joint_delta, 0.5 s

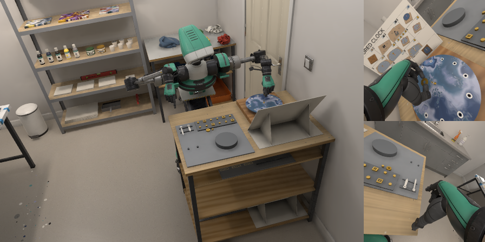R joints 120 84 -69 144 88 -96 75, 385 -235 162, 1 11 -99, 96 -27 -2, 70, tips 15 -12 123, 16 102 125, 6 44 74, -10 40 66, -22 39 60. L joints 92 94 -59 115 94 -70 8, 483 379 124, -1 0 -100, -97 25 0, 9, tips 17 -30 107, 18 -62 108, 6 -45 63, -10 -42 56, -22 -41 51. Torso joints 159. Base. Camera 2096 -418 1246, -80 10 -59, 21 97 -12

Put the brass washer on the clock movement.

R500500500500500500500499t500500500i500503499m500500500r500500500l500500500 L484504486510491529500491t500497498i501506497m500500500r500500500l501500501 B500500500
